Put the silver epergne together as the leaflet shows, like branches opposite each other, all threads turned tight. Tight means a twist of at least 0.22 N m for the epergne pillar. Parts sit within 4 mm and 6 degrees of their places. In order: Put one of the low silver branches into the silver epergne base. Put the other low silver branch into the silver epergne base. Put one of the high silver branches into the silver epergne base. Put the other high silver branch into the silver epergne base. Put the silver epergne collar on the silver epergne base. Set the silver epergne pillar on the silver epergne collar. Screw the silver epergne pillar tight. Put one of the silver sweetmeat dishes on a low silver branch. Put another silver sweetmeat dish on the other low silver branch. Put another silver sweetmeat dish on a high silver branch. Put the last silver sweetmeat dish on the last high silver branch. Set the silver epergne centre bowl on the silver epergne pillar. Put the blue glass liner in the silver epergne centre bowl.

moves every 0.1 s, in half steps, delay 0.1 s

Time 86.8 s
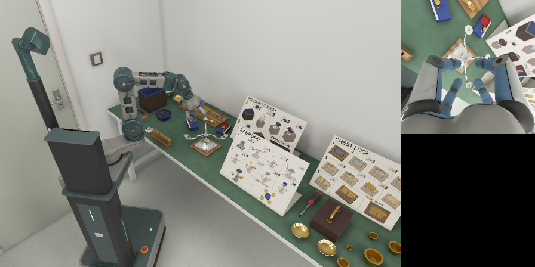C538 R497742596536591522572489431049t500466657i534500658m500534657r466500658e406669561

R417508548498496497500
R407532551493494504500
R404550553489492509500
R406560554488494514500
R408564553487494517500
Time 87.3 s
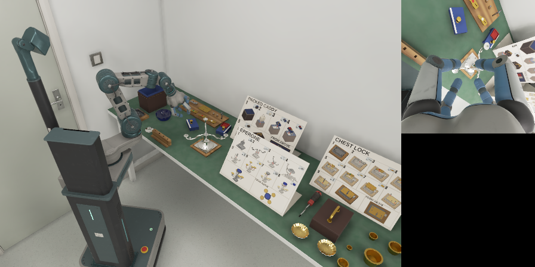C538 R474746609537590522575485435049t500466657i534500658m500534657r466500658e388671562

R410566552487494517500
R410566552488494514500
R408566553488492514500
R407564551489492516500
R409566550490494518500
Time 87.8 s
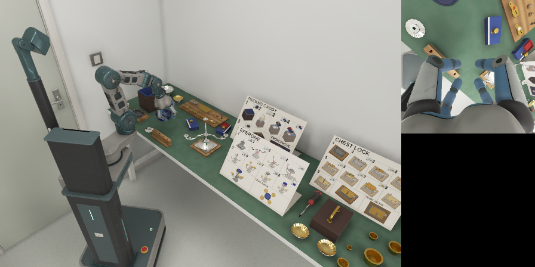C538 R450763623523596513580489441049t500466657i534500658m500534657r466500658e388669570

R410566552490494518500
R408566553490492515500
R412562551490492515500
R416558546490492515500
R430550539494494513500
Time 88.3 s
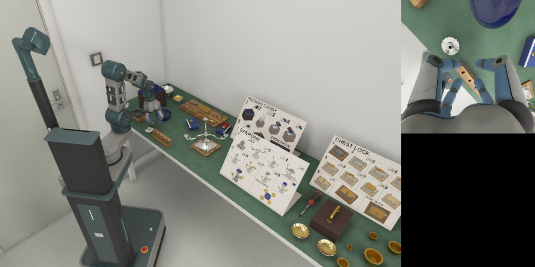C538 R425781637508600504585495447049t500466657i534500658m500534657r466500658e391669588

R449536528496496509500
R471520517499498505500
R488508507
R498502501501500502500
hold
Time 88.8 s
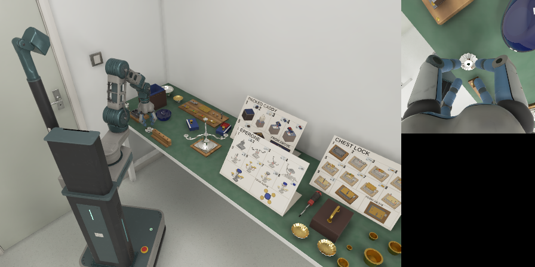C538 R413790644501600499587499450049t500466657i534500658m500534657r466500658e392672599

hold
hold
R502516499t500499500m500501500r499500500
R502532499
R503544501
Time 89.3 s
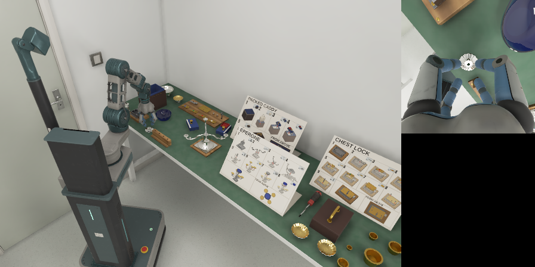C538 R413791643500600500587500450049t500466657i534500657m500534657r466500658e393672600

R503548501
R500540500
R500528500
R500514500
hold
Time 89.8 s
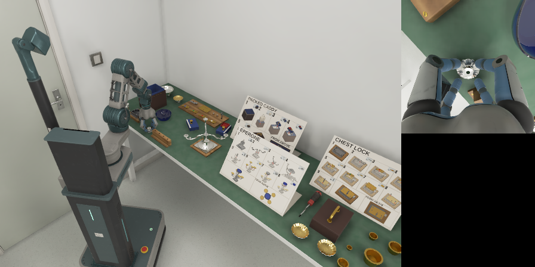C538 R413802643500600500587500450051t500465657i534500657m500535657r465500658e397676608

hold
hold
Rt500505500i495500500m500495500r505500500
hold
Rt500505500i495500500m500495500r505500500
Rt500505500i495500500m500495500r505500500
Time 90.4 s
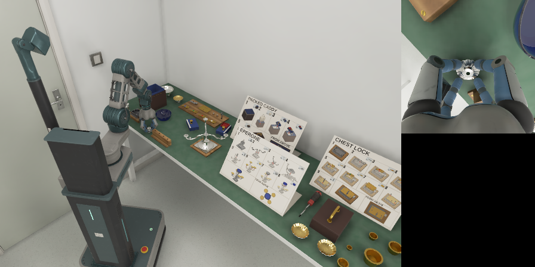C538 R413802643500600500587500450044t500469657i531500657m500532657r468500658e397676608

Rt500505500i495500500m500495500r505500500
Rt500505500i495500500m500495500r505500500
Rt500505500i495500500m500495500r505500500
Rt500505500i495500500m500495500r505500500
Rt500505500i495500500m500495500r505500500
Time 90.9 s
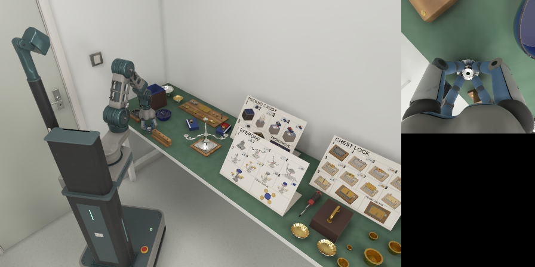C538 R413802643500600500587500450030t500476658i524500657m500525657r475500658e397676608

Rt500505500i495500500m500495500r505500500
Rt500505500i497500500m500495500r505500500
Rt500502499i498500499m500499499r502500499
Rt500506497i491500496m500492496r508500496
Rt500510494i484500492m500485492r515500492
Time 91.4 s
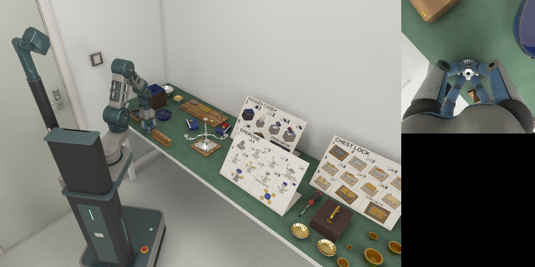C538 R413802643500600500587500450022t500480658i521500658m500521658r480500658e397676608

Rt500513493i480500489m500481490r519500490
Rt500512494i481500490
R500490500
R500472500i482500491
R505452497502500499500
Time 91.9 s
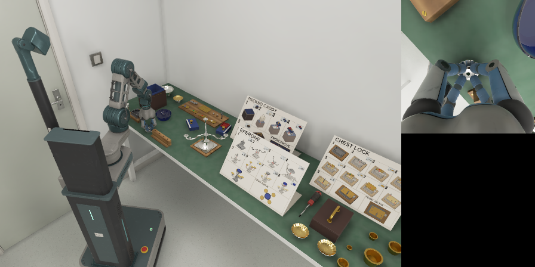C538 R413801643500600500587500450019t500482657i519500657m500520657r481500657e397676608

R515438491502502496500
R532432483505502492500
R550430475510504489500e489478416
R567428467515506486500
R578424463517506485500
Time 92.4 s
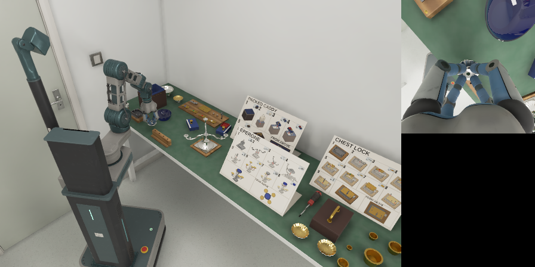C538 R422783639507600506585497448019t500482657i519500657m500520657r481500657e392670592

R578420463519506484500
R578420463519506484500
R583424460515506486500
R589432458512506488500
R595444457509508492500
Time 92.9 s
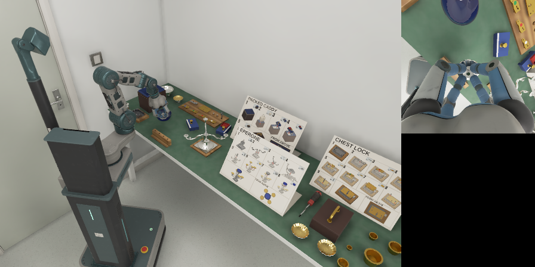C538 R444762629521595521582495443019t500482657i519500657m500520657r481500657e386670568

R600456454507508496500
R607470452501508502500
R608484451497508507500
R610500450493508511500
R610512450488508514500
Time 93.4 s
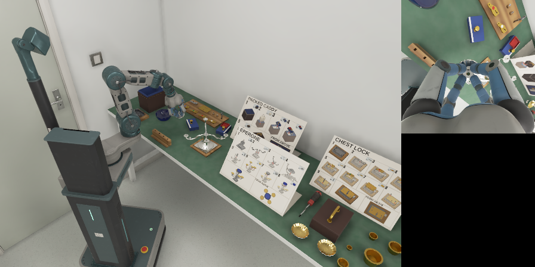C538 R471754616522595522577497437019t500482657i519500657m500520657r481500657e395669567

R609522453484508516500
R609528456483508517500
R604530456484508516500
R598530457484508516500
R581524463487508513500
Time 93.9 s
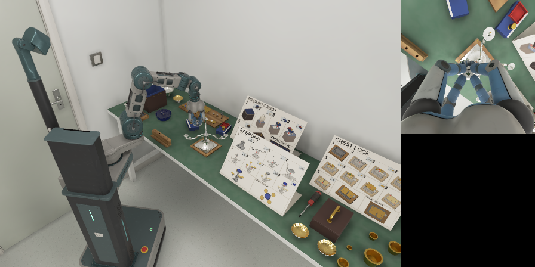C538 R499760603506600507573500432019t500482657i519500657m500520657r481500657e428672573

R558516477491506508500
R534508487495502503500
hold
R502500499
hold
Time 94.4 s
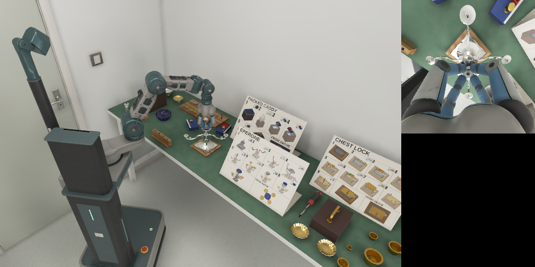C538 R510764597500600500571500429019t500482657i519500657m500519657r481500657e444680575

hold
R501516502
R502532503
R501536502
R498528501
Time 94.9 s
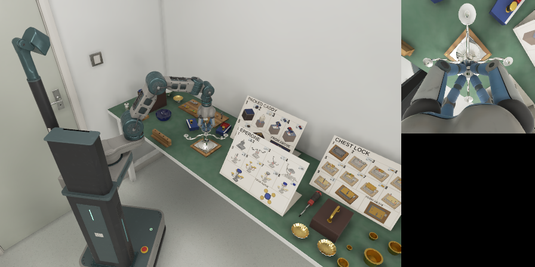C538 R511768598500600500571500429019t500482657i519500657m500519657r481500657e445681575

hold
R500510500498500501500
hold
Rt500510496i482501491r518501491
hold
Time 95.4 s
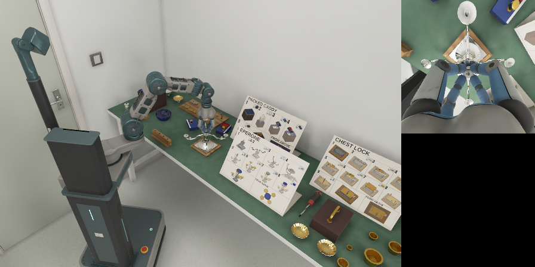C538 R510770598501600500571500429019t500482657i519500657m500519657r481500657e446681576

R498502501
R496496500t500510495i482501491r518501491
R496502500i482501491r518501491
R498508501i482501491r518501491
R500510500i482501491r517501491
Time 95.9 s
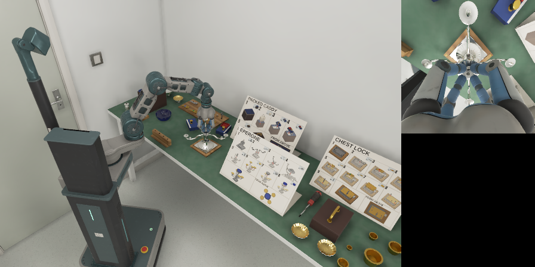C538 R510770598500600500571500429019t500482657i519500657m500519657r481500657e445681576

Ri482501491r517501491
Ri482501491r517501491
Ri482501491r517501491
R499500498i482501491r517501491
R497512499i482501491r517501491
R499524498i482501491r517501491
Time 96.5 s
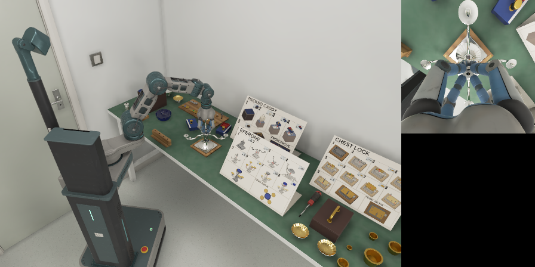C538 R510771598500600500571500429019t500482657i519500657m500519657r481500657e445681576

R499530498i482501491r517501491
R499528498i482501491r517501491
R499518498i482501491r517501491
Ri482501491r517501491
Ri482501491r517501491
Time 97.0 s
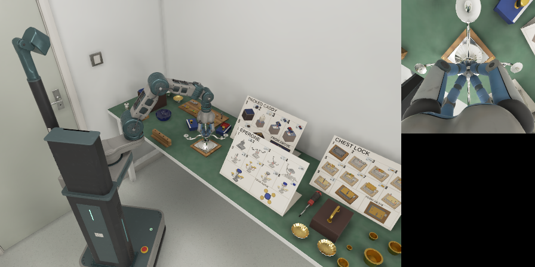C538 R510777598500600500571500430019t500482657i519500657m500519657r481500657e447683577

Ri482501491r517501491
Rt500508496i486501493m501486493r513501493
Rt500503499i495500498m500495498r505500498
Rt500499500i501500500m500501500r499500500
Rt500497500i503500500m500503500r497500500
Rt500495500i505500500m500505500r495500500
Rt500487500i512500500m500513500r487500500
Rt500489500i514500500m500510500r489500500
Rt500493500r493500500
Ri503500500m500502500
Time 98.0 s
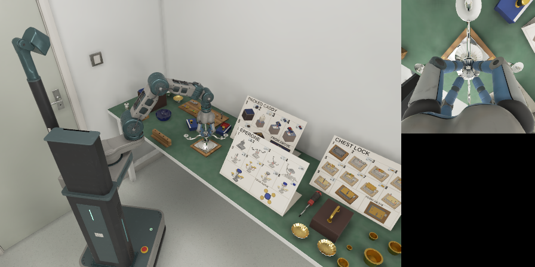C538 R510777598500600500571500429042t500469657i530500657m500530657r470500657e447683577

Ri499500500
R499496503i497500500
R500480500
R500460500
R500442500
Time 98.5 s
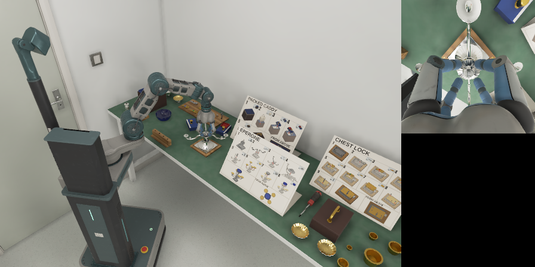C538 R510776598500600500571500429045t500468657i532500657m500532657r468500657e447682577

R495436503502500499500
R484446512504498500500
R470462520506496499500
R449474535511494498500
R430480547516494495500e441468487
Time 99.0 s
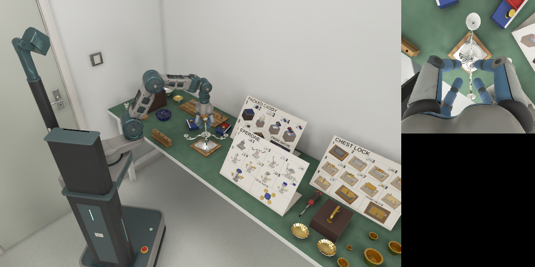C538 R507762600501600502572501430045t500468657i532500657m500532657r468500657e440678575

R414480559520492495500
R405480564520490495500
R398480568522490494500
R397480569522490494500
R400478567522490494500
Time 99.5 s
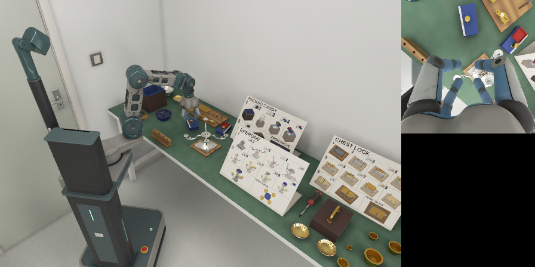C538 R484756617507598519577507437045t500468657i532500657m500532657r468500657e420670572

R400478567522490494500
R400480567522490494500
R400480567524490493500
R401480569523490491500
R401478569521490492500
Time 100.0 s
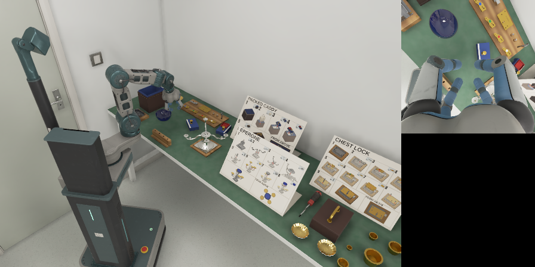C538 R458751635511591539583513446045t500468657i532500657m500532657r468500657e397669569

R400478567520490490500
R400480567522490489500
R400482567520490490500
R398486568518492491500
R400492570511492491500
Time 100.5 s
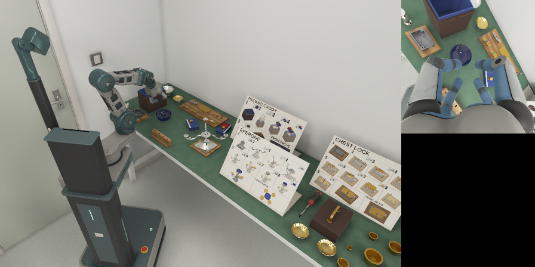C538 R431745654515581557589514456045t500468657i532500657m500532657r468500657e380671563

R400500570505492492500
R401512569497492495500
R404522569488492496500
R404532569480492498500
R406542568473492502500
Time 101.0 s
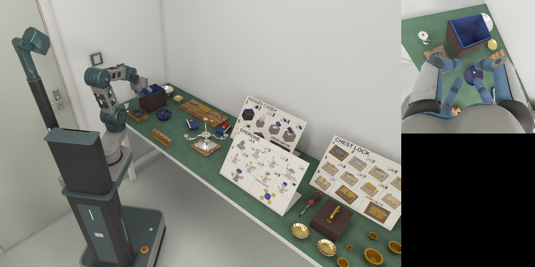C538 R405746673515580559592509463045t500468657i532500657m500532657r468500657e375669571

R411552565465492504500
R414558563461492505500
R415564565457492507500
R417564564458492509500
R422562561460492508500
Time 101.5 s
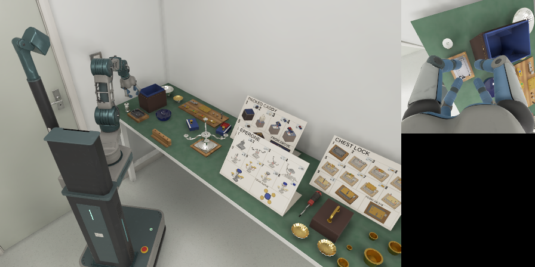C538 R381761691508595530595502468045t500468657i532500657m500532657r468500657e371672604

R430556554463492508500
R446544542472494508500
R466530529483496506500
R483514515493498504500
hold
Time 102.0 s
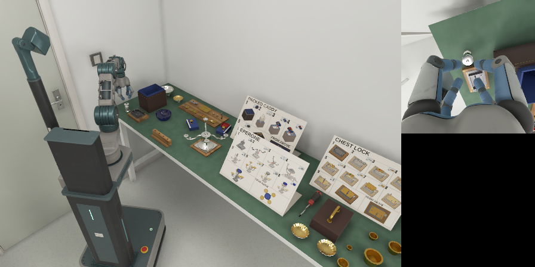C538 R364774702501600500596499473045t500468657i532500657m500532657r468500657e367692632

hold
hold
hold
hold
R503520501t500496500i505500500m500504500r495500500
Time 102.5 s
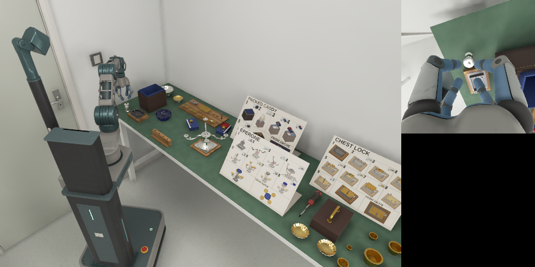C538 R364775703500600500596500474045t500468657i532500657m500532657r468500657e367693633

R504544502
R504560502i504500500
R503562501m500502500
R502560499
R500556500
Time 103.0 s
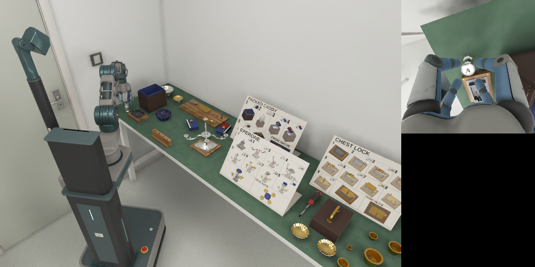C538 R364788703500600500596500474053t500464657i536500657m500536657r464500657e367696635

R500546500
R500534500
R500518500
hold
hold
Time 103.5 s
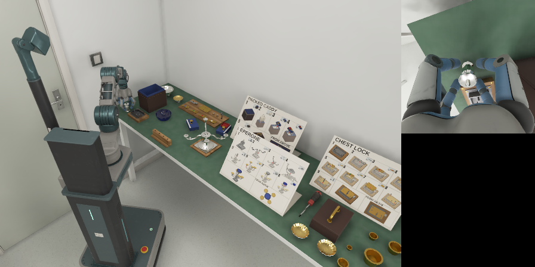C538 R364797703500600500596500474054t500464657i536500657m500536657r464500657e367701638

hold
Rt500505500i495500500m500495500r505500500
hold
Rt500505500m500495500
Rt500505500i495500500m500495500r505500500
Rt500505500i495500500m500495500r505500500
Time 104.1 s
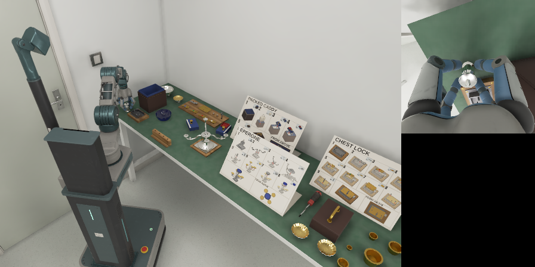C538 R364797703500600500596500474044t500469657i532500657m500532657r468500657e367700638

Rt500505500i495500500m500495500r505500500
Rt500505500i495500500m500495500r505500500
Rt500505500i495500500m500495500r505500500
Rt500505500i495500500m500495500r505500500
Rt500502500i495500500m500495500r505500500
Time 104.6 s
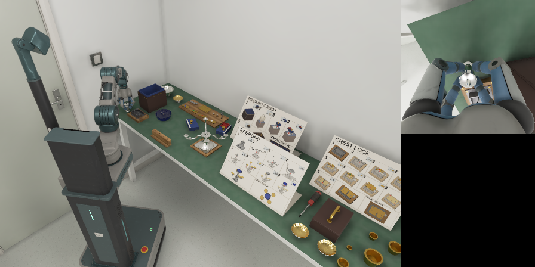C538 R364797703500600500596500474029t500477658i524500657m500524657r476500657e367700638

Rt500499500i495500500m500499500r505500500
Rt500506497i492500496m500491496r509500496
Rt500519490i475500485m500474485r526500485
Rt500529482i461500471m500460471r540500471
R500488500t500530481i457500467m500457467r543500467
R502468499i458500468
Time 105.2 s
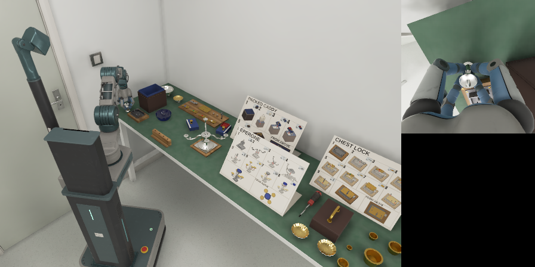C538 R364797703500600500596500474023t500480656i521500657m500521657r479500657e367700638

R506448494503494498500
R517436490510488497500
R533430480519476493500
R554430470531464489500
R568428462536454483500
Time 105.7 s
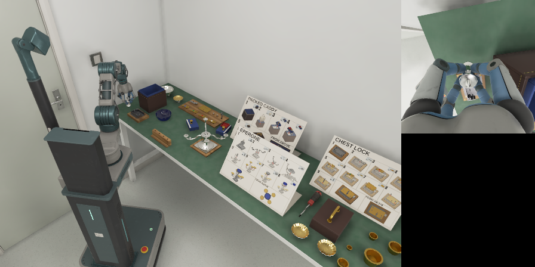C538 R370782701503599511599498487022t500480656i521500657m500521657r479500657e368690630

R574424460539452476500
R578426458539450472500
R580428454536450467500e537456380
R584432450529450464500
R589438446523450461500
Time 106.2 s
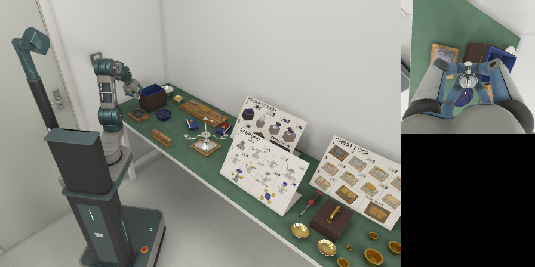C538 R390762690513586549592471527022t500480656i521500656m500521657r479500657e376671599

R593448442516450460500
R597458437506450459500
R602470432497452460500
R601482428487452463500
R600494426479452466500
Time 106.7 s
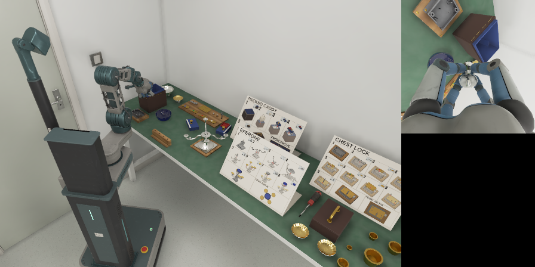C538 R416751673516577562555440559022t500480656i521500656m500521657r479500657e386669572

R602502425474452469500
R600506426472452473500
R602508425468452475500
R601508423469450476500
R599508424471448478500
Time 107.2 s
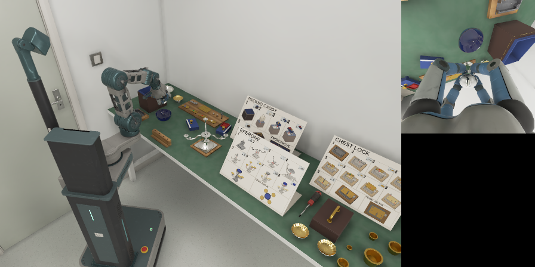C538 R443752652513586549506450587022t500480656i521500657m500521657r479500657e397669564

R599508424472448480500t500528483r542500467
R600510426473448481500
R600510426473446486500
R601508423473446486500
R601508423474446488500
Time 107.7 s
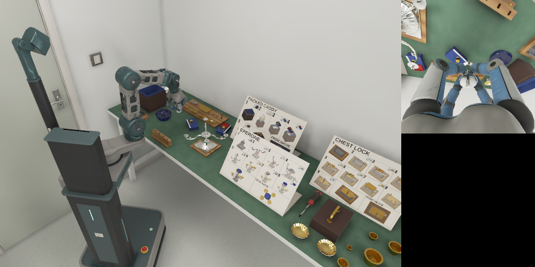C538 R469754631507595530455476586022t500480656i521500657m500521657r479500657e413669565

R597508425475444489500
R598510427477442493500
R600510426476442496500
R596508426477444497500
R590508432480448498500
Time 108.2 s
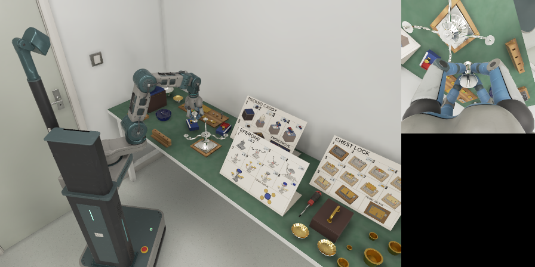C538 R495757610502599511416496554022t500480656i521500657m500521657r479500657e433673566

R575506443483456499500
R555504460487468498500
R532502479493480500500
R512500493
hold
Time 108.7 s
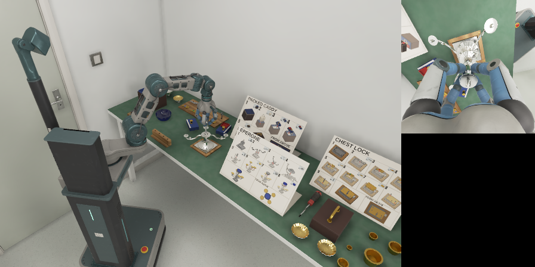C538 R510758598499600500403499526022t500480656i521500657m500521657r479500657e447679567

R498498501499500498500
hold
hold
R501518502
R502534503r543500466
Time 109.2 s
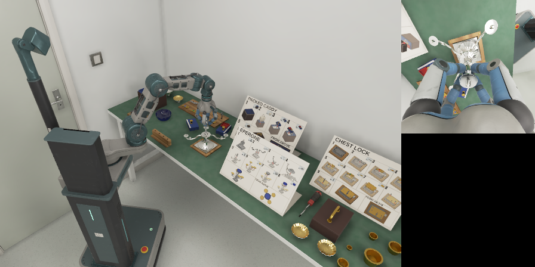C538 R510759598500600500403500526022t500480656i521500657m500521657r479500657e447679567

R501534502
R498524501
R497512499
R500504500
hold
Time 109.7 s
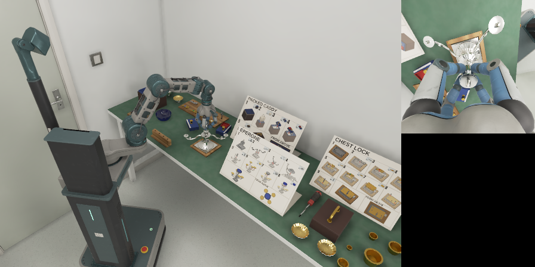C538 R510766598500600500403500526022t500480656i521500657m500521657r479500657e448681568

hold
R500504500
R500508500
R500506500
hold
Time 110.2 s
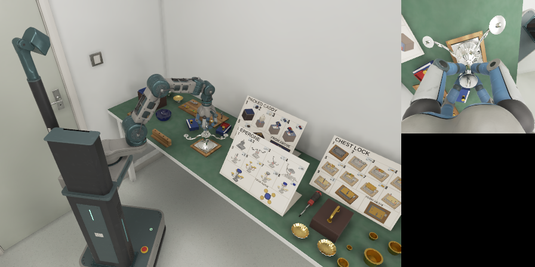C538 R510767598500600500403500526022t500480656i521500657m500521657r479500657e448681568

hold
R501500502500546500500t500524486i461499471m500461472r539499470
R501500502499592498500t500522488i464499475m500464475r537499473
R501500502499610498500t500521489i466499477m500466477r535499475
R501500502500612500500t500520490i467499478m500467479r534499477
R501500502500614500500t500519491i468499479m500468480r533499478
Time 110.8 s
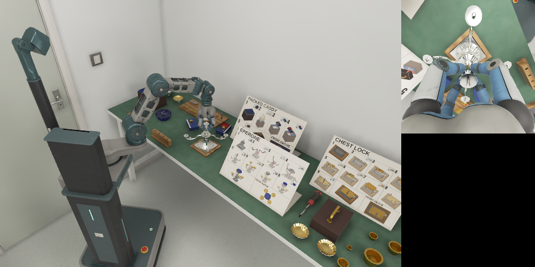C538 R510767598500600500429500571023t500479656i521500657m500521657r479500657e448681570

R501500502499614498500i469499480m500469481r532499479
R501500502499614498500t500518491i469499480r531499479
R503500501500612500500i470499481m500470482r531499480
R503500501500612500500
R501500502500614500500
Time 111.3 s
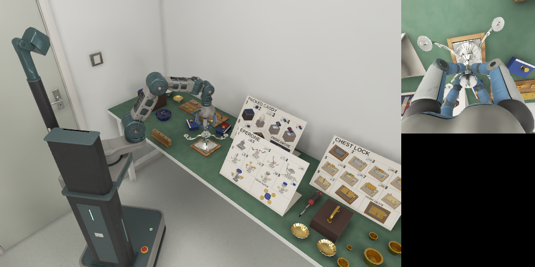C538 R510767598500600500525500597023t500479657i521500657m500521657r479500657e446681573

R501500502500614500500
R503500501500612500500
R503500501499612498500t500518492i471499482m500471483r530499481
R503500501499614498500
R503500501502614499500
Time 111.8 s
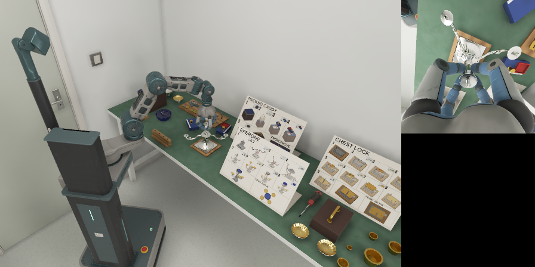C538 R510767598500600499596500528023t500479657i521500657m500521657r479500657e445681577

R503500501502612499500i471499482r530499480
R503500501499612498500
R503500501499614498500
R503500501499614498500i471499482r531499480
R503500501499612498500i471499482r531499480
